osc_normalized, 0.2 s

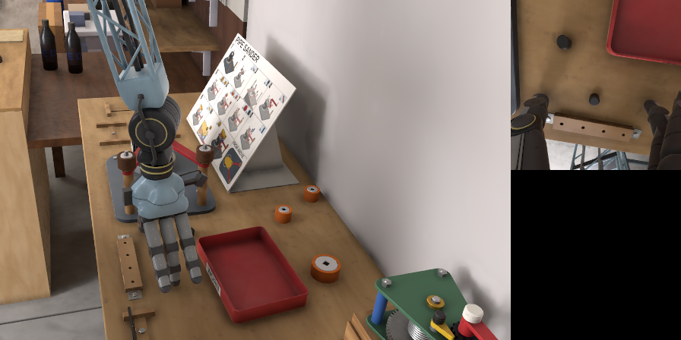R 435 -249 869, 0 0 -100, -49 -87 0, 152, tips 0 -89 178, 30 123 159, 0 89 178, -30 122 159. Camera -220 -833 1572, 75 43 -51, 53 -84 7

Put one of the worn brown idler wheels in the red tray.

[0.000, 0.000, 0.000, 0.000, 0.000, 0.000, -1.00, 0.000, 0.000, 0.000, 0.000, 0.000, 0.000, 0.000, 0.000, 0.000, 0.000, 0.000, 0.000]
